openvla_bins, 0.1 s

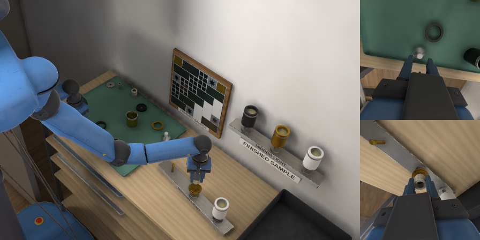R 69 245 1766, -7 68 73, 100 3 7, 30. L -463 -6 1988, 3 59 80, 72 54 -42, 38. Base. Camera 1573, 8 -68 -73

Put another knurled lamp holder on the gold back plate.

128 128 128 128 128 128 50 128 128 128 128 128 128 102 128 128 128
